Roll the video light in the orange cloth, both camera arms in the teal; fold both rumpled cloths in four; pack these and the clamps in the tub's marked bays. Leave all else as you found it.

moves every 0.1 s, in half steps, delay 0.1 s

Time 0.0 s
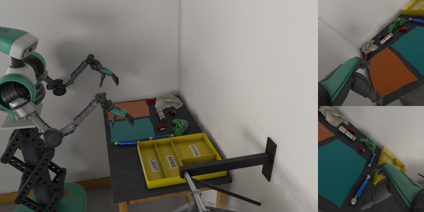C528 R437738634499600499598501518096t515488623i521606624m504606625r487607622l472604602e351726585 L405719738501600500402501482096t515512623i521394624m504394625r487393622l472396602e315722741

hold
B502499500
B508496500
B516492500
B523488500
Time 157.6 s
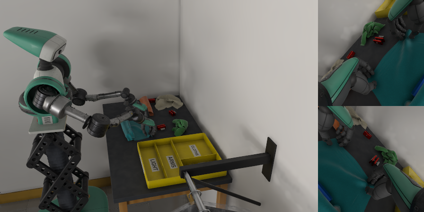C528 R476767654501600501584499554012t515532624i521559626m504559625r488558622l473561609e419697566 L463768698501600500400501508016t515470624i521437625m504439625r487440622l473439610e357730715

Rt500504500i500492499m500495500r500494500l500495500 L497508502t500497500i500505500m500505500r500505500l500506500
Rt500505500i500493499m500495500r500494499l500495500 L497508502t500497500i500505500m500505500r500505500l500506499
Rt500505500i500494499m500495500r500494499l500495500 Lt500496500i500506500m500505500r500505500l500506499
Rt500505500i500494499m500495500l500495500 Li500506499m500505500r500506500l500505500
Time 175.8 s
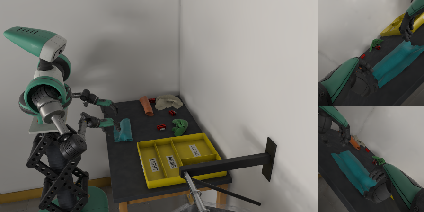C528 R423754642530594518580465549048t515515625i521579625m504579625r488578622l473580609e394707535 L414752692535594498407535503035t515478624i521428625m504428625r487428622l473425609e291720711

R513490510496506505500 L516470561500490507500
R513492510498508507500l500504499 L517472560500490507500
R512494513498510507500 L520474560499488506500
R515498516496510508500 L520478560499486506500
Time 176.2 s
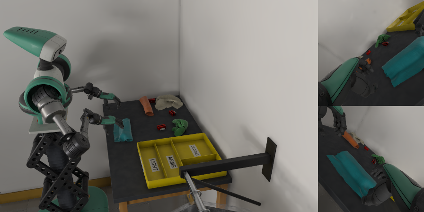C528 R425752644527595515584469545073t515502625i521591625m504591625r488592622l473592608e397708538 L417746704531595501405531496036t515479624i521428625m504428625r487428622l473425609e296720718

R517500522494512509500 L521480562499486506500
R518500527496514511500 L524482562501488504500
R517498532496514511500e524514552 L526482565501488504500
R519498536496512511500e526512555 L528482564499486506500
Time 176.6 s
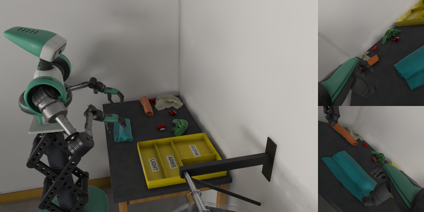C528 R428752648521597510589477538074t515502625i521591625m504591625r488592622l473592608e400711546 L422743716527596503405527488036t515479624i521428625m504428625r487428622l473425609e303722723

R520498537496512511500 L530484563499486506500
R520500537496514511500 L532486559499486506500
R519498538496514511500 L533484558499488506500
R518498537496514511500 L536486555499488506500
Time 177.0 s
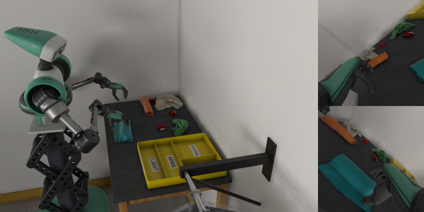C528 R432752655514599505594485530074t515502625i521591625m504591625r488592622l473592608e404714557 L428740729522597505405523478036t515479624i521428625m504428625r487428622l473425609e312723728

R516500535496512511500 L538488554499486506500
R515506534497512510500 L540488550498486507500
R515512534497512510500 L543488548498486507500
R514516532497510510500 L545488544499488506500
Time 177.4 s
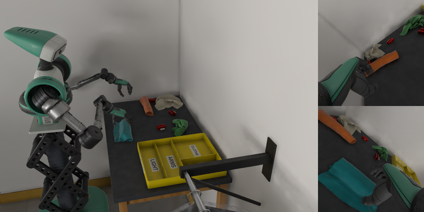C528 R434753662507600502597492523074t515502625i521591625m504591625r488592622l473592608e406716569 L434738739518598505406519470036t515479624i521428625m504428625r487428622l473425609e323723733

R512518529499510508500 L542490539499490506500
R507516522499508506500 L534492529498492504500
R503512518499506506500 L526494521500494503500
R503506510 L516498511500496500500
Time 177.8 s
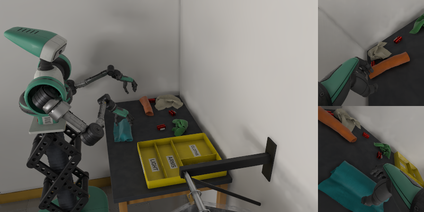C528 R436757668501600500599499516074t515502625i521591625m504591625r488592622l473592608e406717577 L443736747513599505408514463036t515479624i521428625m504428625r487428622l473425609e334721736

L505498504
hold
hold
hold
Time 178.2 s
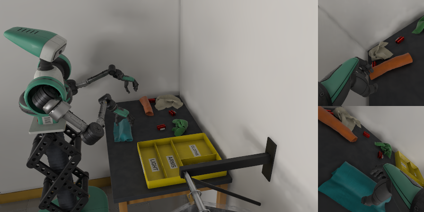C528 R437757669500600500599500515074t515502625i521591625m504591625r488592622l473592608e406718579 L445736748513599505409514462036t515479624i521428625m504428625r487428622l473425609e337721736

R500510500 L500500500
R501522502e499500498
R503530500e497500500
R504528499499502498500e497502500
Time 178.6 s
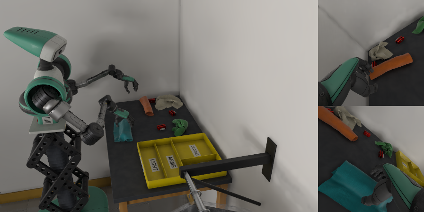C528 R437759669500600500599500515074t515502625i521591625m504591625r488592622l473592608e406718579 L445736748513599505409514462036t515479624i521428625m504428625r487428622l473425609e337721736

R503528500
R500526500
R500516500
hold
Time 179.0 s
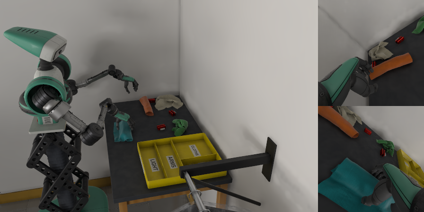C528 R437766669500600500599500514074t515502625i521591625m504591625r488592622l473592608e405719579 L445736748513599505409514462036t515479624i521428625m504428625r487428622l473425609e336721736

hold
R500500500
hold
Rt500504500i500495500m500495500r500496500l500495501
hold
Rt500504500i500495500m500495500r500496500l500495500
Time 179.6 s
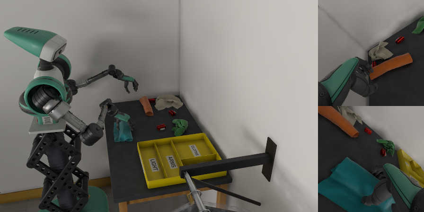C528 R438766669500600500599500514069t515504625i521588625m504588625r488590622l473588610e405719579 L445736748513599505409514462036t515479624i521428625m504428625r487428622l473425609e337721736

Rt500504500i500495500m500495500r500496500l499500499
Rt500504500i500495500m500495500r500495500l499502499
Rt500504500i500495500m500495500r500495500l499503498
Rt500504500i500495500m500495500r500495500l499504498
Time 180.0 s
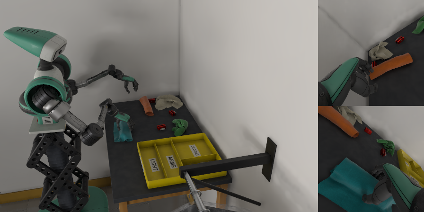C528 R438766669500600500599500514059t515509625i521583625m504583625r488584622l473582611e405719579 L445736748513599505409514462036t515479624i521428625m504428625r487428622l473425609e337721736

Rt500504500i500495500m500495500r500495500l499504498
Rt500504500i500495500m500495500r500495500l499508498
Rt500504500i500495500m500495500r500495500
Ri500495500m500494500r500495500
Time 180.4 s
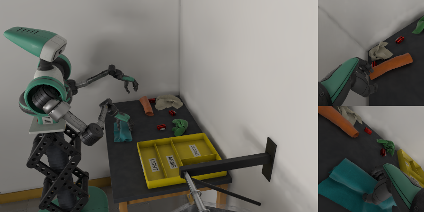C528 R438766669500600500599500514053t515510625i521579625m504579626r488578622l473586610e405719579 L445736748513599505409514462036t515479624i521428625m504428625r487428622l473425609e337721736

Rt500500499i500495500r500495500
Rt500501500i500495500m500494500r500494500
Rt500501500i500494500m500493499r500494499
Ri500494500m500493499r500494499
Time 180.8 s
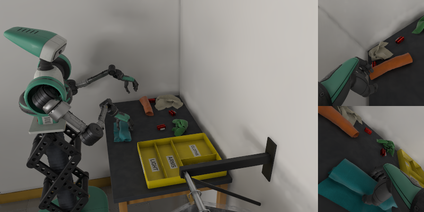C528 R438766669500600500599500514053t515506624i521575626m504574626r488573622l472590609e405719579 L445736748513599505409514462036t515479624i521428625m504428625r487428622l473425609e337721736

Rt500502500i500494500m500493499r500494499
Rt499502500i500493499m500493499r500495500
Ri500492499r500495500
Rt499503500m500494499r500495500
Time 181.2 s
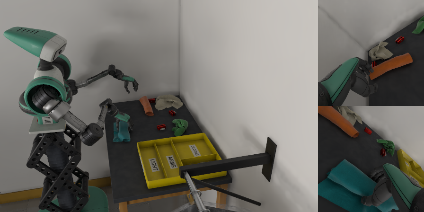C528 R438766669500600500599500514053t516502624i521570626m504570626r487569622l472590609e405719579 L445736748513599505409514462036t515479624i521428625m504428625r487428622l473425609e337721736

Rm500494499r500494500
Rt499504500i500499499m500494499r500494500
Rt499504500m500493499r500493499
Rt499506501i500497500m501498499r500497499
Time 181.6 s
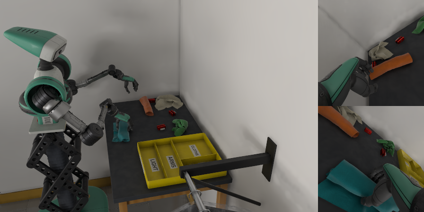C528 R438766669500600500599500514053t516500624i521569625m503567626r487566623l472590609e405719579 L445736748513599505409514462036t515479624i521428625m504428625r487428622l473425609e337721736

Rt499512500i500494499m501497498r501496498
Rt499517501i500492499m501496498r501495498
Rt499518500i500492498r500496499
Rr500497499
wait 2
R500492500t499518500
R500484500m500495498
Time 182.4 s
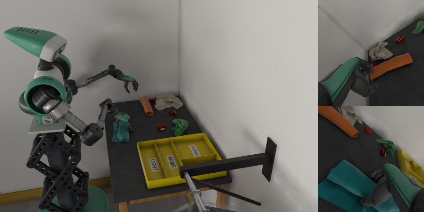C528 R438766669500600500599500514052t517500624i521568626m504567626r487565622l472590609e405719579 L445736748513599505409514462036t515479624i521428625m504428625r487428622l473425609e337721736

R502478499
R500478497
R500476497
R500476500
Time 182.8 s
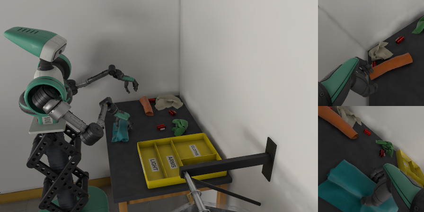C528 R438763669500600500599500514052t517500624i521569626m504567626r487565622l472590609e405718579 L445736748513599505409514462036t515479624i521428625m504428625r487428622l473425609e337721736

hold
hold
R500498500
hold
hold
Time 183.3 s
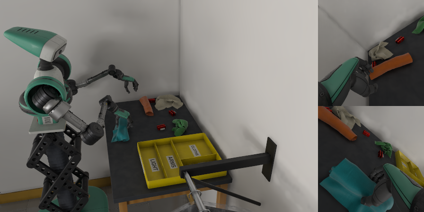C528 R438760669500600500599500514052t516501624i521569626m504568626r487564622l472590609e406718579 L445736748513599505409514462036t515479624i521428625m504428625r487428622l473425609e337721736

R500484487503500498500
R502468476504500495500
R504460462501500492500
R507462452500500490500e507486452
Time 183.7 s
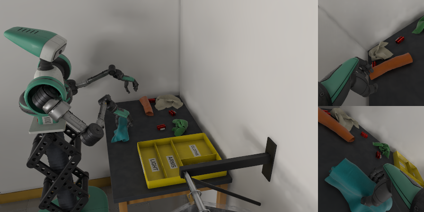C528 R438756666503600501599497514052t516501624i521569626m504568626r487564622l472590609e406717576 L445736748513599505409514462036t515479624i521428625m504428625r487428622l473425609e337721736

R508472444501500492500e504484442
R508482441501500494500e499486438
R510492440502500496500e493488438
R512494436e491486434
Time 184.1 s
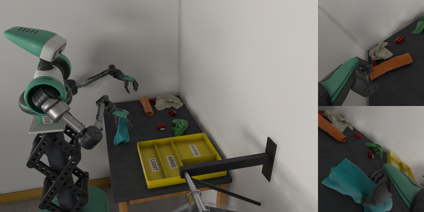C528 R440751654508600502599491515052t516501624i521569626m504568626r487564622l472590609e407715566 L445736748513599505409514462036t515479624i521428625m504428625r487428622l473425609e336721736

R512494433500500497500e488482431
R511494432499498496500
R511496432499498496500
R513496430500498497500
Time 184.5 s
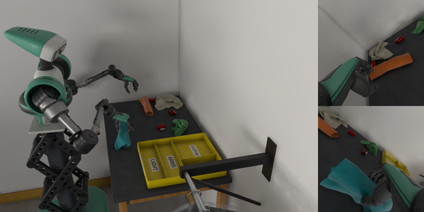C528 R443750641511599503598488515052t516501624i521569626m504568626r487564622l472590609e404711552 L445736748513599505409514462036t515479624i521428625m504428625r487428622l473425609e336721736

R514496429500500497500
R513496428500500497500
R513496428501500494500e472458433
R513496428e471452434
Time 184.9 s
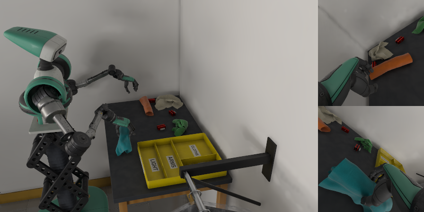C528 R445750626514599503598486516052t516501624i521569626m504568626r487564622l472590609e399706538 L445736748513599505409514462036t515479624i521428625m504428625r487428622l473425609e336721736

R512498429500498497500e467452440
R513498430500498497500e465452444
R511500432e464452449
R514500432499500496500e465450454
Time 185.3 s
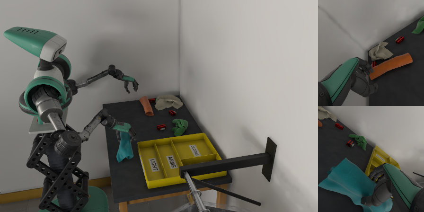C528 R448750614516599504597483517052t516501624i521569626m504568626r487564622l472590609e392696525 L445736748513599505409514462036t515479624i521428625m504428625r487428622l473425609e336721736

R512502433501500494500
R512502433
R514504432500500497500
R517504432500500497500
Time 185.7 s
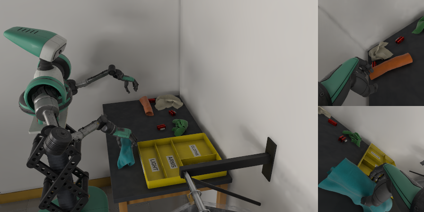C528 R451750598519598504597480517052t516501624i521569626m504568626r487564622l472590609e385686517 L445736748513599505409514462036t515479624i521428625m504428625r487428622l473425609e336721736

R517506432502498496500
R515506434
R513508438500500497500
R514506445499500496500
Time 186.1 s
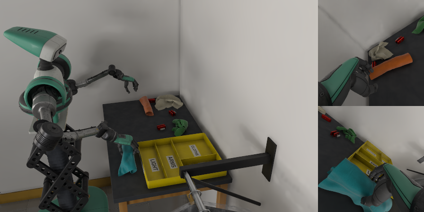C528 R454752586521598505596478518052t516501624i521569626m504568626r487564622l472590609e378676512 L445736748513599505409514462036t515479624i521428625m504428625r487428622l473425609e336721736

R512504456
R508504467
R504502482
hold
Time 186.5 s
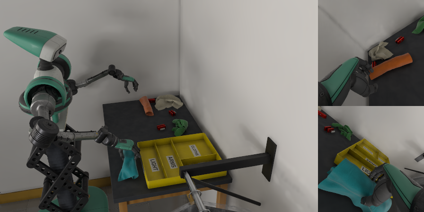C528 R456753576523597505595476518052t516501624i521569626m504568626r487564622l472590609e375671510 L445736748513599505409514462036t515479624i521428625m504428625r487428622l473425609e336721736

hold
R500496500
hold
hold
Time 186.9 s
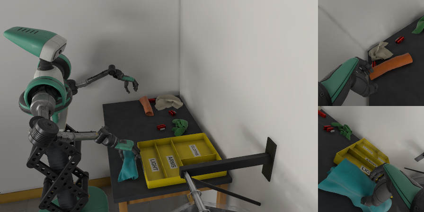C528 R456753576523597505595476518052t516501624i521569626m504568626r487564622l472590609e375671510 L445736748513599505409514462036t515479624i521428625m504428625r487428622l473425609e336721736

hold
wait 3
R500496500502500493500
R500490500504500485500
R497488500505500476500
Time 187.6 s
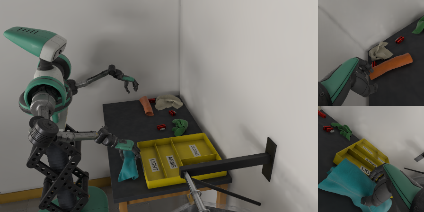C528 R457753576525597505595475518052t516501624i521569626m504568626r487564622l472590609e375671510 L445736748513599505409514462036t515479624i521428625m504428625r487428622l473425609e336721736

R497486500504500472500
R497490500506500471500
R497494500506500471500
R499500498506500471500
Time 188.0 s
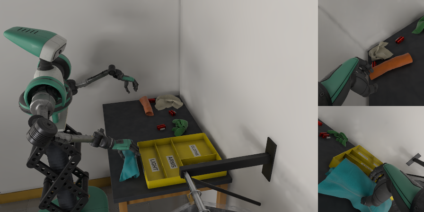C528 R457750576542590508589457517052t516501624i521569626m504568626r487564622l472590609e374670510 L445736748513599505409514462036t515479624i521428625m504428625r487428622l473425609e336721736

R497504500506500471500
R497504500506500471500
R497506500506500471500
R497508500504500475500
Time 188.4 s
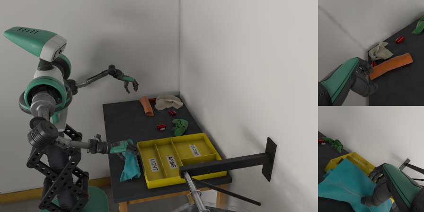C528 R457750576560579512578439515052t516501624i521569626m504568626r487564622l472590609e374674510 L445736748513599505409514462036t515479624i521428625m504428625r487428622l473425609e336721736

R496510501504500482500
R489514498501500494500
R483518498500500503500
R479520496497500510500
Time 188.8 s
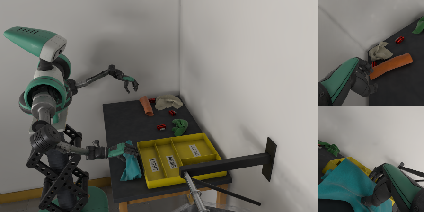C528 R456752576569571514570429513052t516501624i521569626m504568626r487564622l472590609e375679511 L445736748513599505409514462036t515479624i521428625m504428625r487428622l473425609e336721736

R479520496498500514500
R482516496496500521500
R486514498495500526500
R489510498494500529500
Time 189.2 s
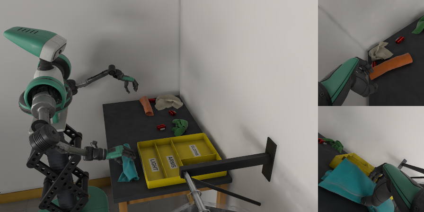C528 R452757575562577512576436514052t516501624i521569626m504568626r487564622l472590609e374678511 L445736748513599505409514462036t515479624i521428625m504428625r487428622l473425609e336721736

R489510498493500530500
R489508498493498530500
R490510497494498529500
R490510497494500529500
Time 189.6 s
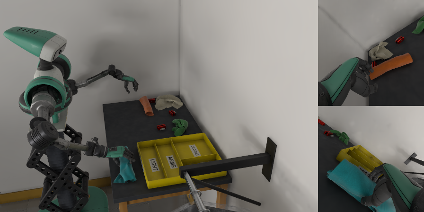C528 R450760575545589509587454517052t516501624i521569626m504568626r487564622l472590609e374673510 L445736748513599505409514462036t515479624i521428625m504428625r487428622l473425609e336721736

R492510499494500529500
R493510500494500529500
R493510500494500529500
R494508499496500528500t500516500i499492498m500495499
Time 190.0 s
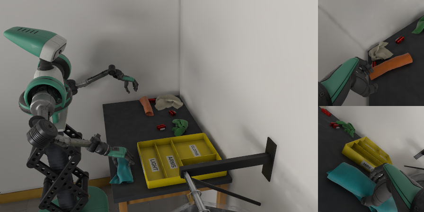C528 R447762574528596505594472518052t516501624i521569626m504568626r487564622l472590609e374671510 L445736748513599505409514462036t515479624i521428625m504428625r487428622l473425609e336721736

R492512499495500526500t500512500i499492499m500494500
R493514498495500524500t500507500i500494500m500495500
R492518496496500518500i500494499m500494499
R492518496498502511500t500509500m500493499
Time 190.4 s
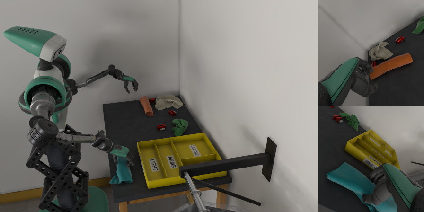C528 R446763574509600502598491519044t516507625i521566626m504567626r487563621l472590609e375671510 L445736748513599505409514462036t515479624i521428625m504428625r487428622l473425609e336721736

hold
Ri500494499
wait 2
R495512496t500510500i500497499m500496499r500502500
R492510496t500506500i500508501m500507500r500508501l500501500
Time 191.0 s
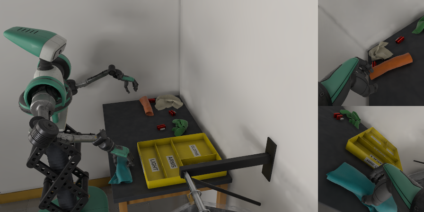C528 R446763574506600501598494519046t515504624i521565626m504566626r487562621l472590609e375672510 L445736748513599505409514462036t515479624i521428625m504428625r487428622l473425609e336721736

R492508496t500502500i500520500m500517500r500521501
R492504496500500503500t500499500i500522500m501517500r500524500
R496498498i500517499m501517499
R496494498i500507499m500509499r500508499
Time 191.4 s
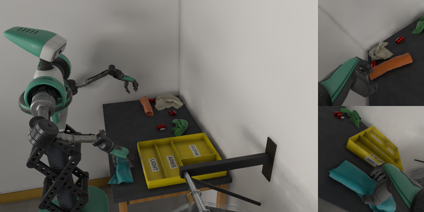C528 R444764574504600501598496519064t515506624i521586626m504583626r487585622l472590609e375672510 L445736748513599505409514462036t515479624i521428625m504428625r487428622l473425609e336721736

R497494500l500502499
R497496500i500499500r500501500
R499496498
R499492498
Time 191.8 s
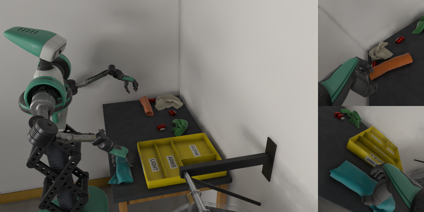C528 R444763574504600501598496519070t515504624i521590625m504590625r487589622l473589609e374671510 L445736748513599505409514462036t515479624i521428625m504428625r487428622l473425609e336721736

R500482500
R501472502
R500462500
R500454500
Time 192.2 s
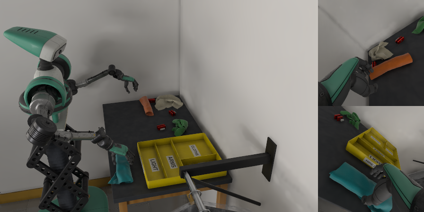C528 R444759574504600501598496519070t515504624i521589625m504590625r487590622l473588609e374668510 L445736748513599505409514462036t515479624i521428625m504428625r487428622l473425609e336721736

R500450500
R500454500
R500472500
R500488500
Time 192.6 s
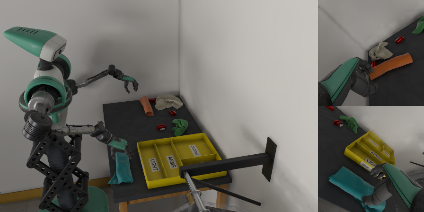C528 R444749574504600501598496519070t515504624i521589625m504590625r487590622l473588609e371663509 L445736748513599505409514462036t515479624i521428625m504428625r487428622l473425609e336721736

R500498500
hold
hold
R514490515500492500500t500506500i500494500m500494500r500494500l500497500 L507500482501506502500t500495500i500504500m500505500r500504500l500505500
R530480533498484501500t500511500i500489500m500489500r500489500l500491500 L516500461500512503500
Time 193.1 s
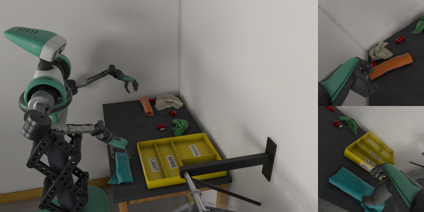C528 R444749574504600501598496519070t515504624i521589625m504590625r487590622l473588609e371662509 L445736748513599505409514462036t515479624i521428625m504428625r487428622l473425609e336721736

R547470550498476501500t500512500i500488500m500488500r500488500 L526502441500518503500
R556468558498472504500t500511500i500488500m500488500r500488500l499495498 L531504432500522503500t500498500m500501500
R561470564500468503500t500510500i500488500m500488500r500488500l499493499 L530504430500526503500t501492498i500503499m500502499r500501500
R559474568498468501500t500509500i500490500m500489500r500490500l500489500e560560530 L530504433500526503500t501500500i500499500m500501500
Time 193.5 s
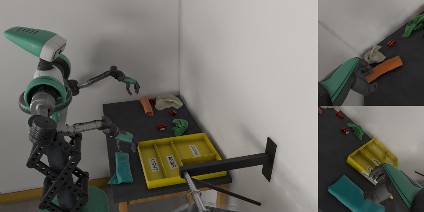C528 R452744582502600501594498533044t515517625i521576625m504576625r487576622l473579609e376670511 L449737737512599504405512472027t515474624i521432625m504433625r487432622l473430609e341721735

R557482570498468501500t500509500m500495500r500495500l500495500e566554538 L527504440498524501500t500495499i500503500m500502500
R556488571498470501500t500503500i500497500m500497500r500497500l500495500 L524504442497522502500t499504501i500499501m500499500
R554496572500472500500i500499500l500498500 L522504446498518501500t500499500m500500499
R553500570499476498500t500504499i500497500m500497500 L522504446500514503500t500504501i500499500m500498500
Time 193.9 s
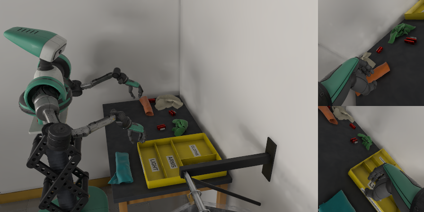C528 R464740596500600500585500553025t516527625i521566626m504567625r487567622l472570609e389682518 L454737725510599502401510489021t515470623i521434625m504434625r487432622l473430609e347722734

R553502570499476498500t499502500i500499500m500499500 L522504449500512503500
R552502573502478499500i500501500 L521504452500512503500m500499501
R552504573502478499500i500501500 L519506456500512500500
R552504576500478497500 L518506457500510500500
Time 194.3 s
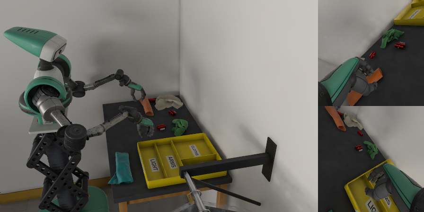C528 R474740611499600500574501567021t515528624i521565626m504565625r487566622l472568609e402690530 L458738714508600501400508498026t515474624i521433625m504432625r487432622l473430609e353722731

R552506576499476498500 L517508460498510501500
R549510576499478498500 L515506464500512503500
R546514571502480499500 L513508468500512503500
R539514566502482499500 L511504472500510500500
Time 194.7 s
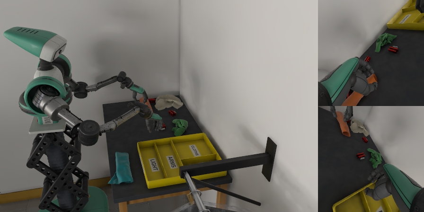C528 R485742626499600499562501578022t515528625i521565626m504565625r487566622l472568609e413694546 L462740706507600500400507506026t515474624i521433625m504432625r487432622l473430609e358723728

R532512553500484497500 L509504478500508500500
R523508540500488497500 L505502486500506500500
R513506520 L502502493
hold
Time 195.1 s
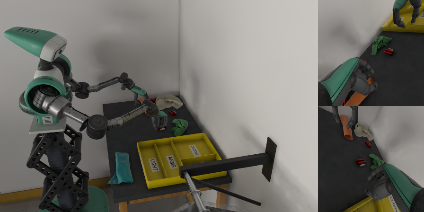C528 R492745638500600500552501585022t515528625i521565626m504565625r487566622l472568609e419695560 L464741701507600500401507512026t515474624i521433625m504432625r487432622l473430609e360722727

hold
hold
hold
hold
